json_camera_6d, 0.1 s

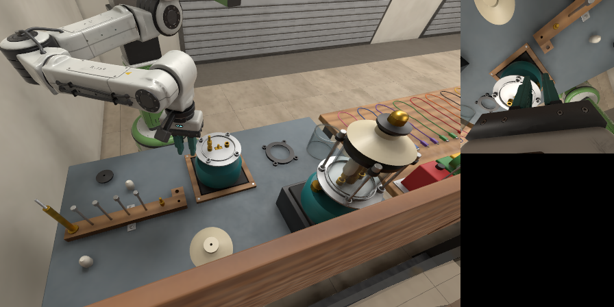R -122 -12 598, -4 66 75, -99 -10 4, 24. Base. Camera 637, 4 -67 -75
{"arm": {"position": [-0.122, -0.012, 0.598], "rotation": [-0.102, 0.743, -0.662, -0.994, -0.101, 0.040], "gripper": 0.024}, "base": [0.000, 0.000, 0.000]}

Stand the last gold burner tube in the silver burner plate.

{"arm": {"position": [-0.165, 0.038, 0.592], "rotation": [-0.404, 0.675, -0.617, -0.914, -0.324, 0.244], "gripper": 0.024}, "base": [0.000, 0.000, 0.000]}
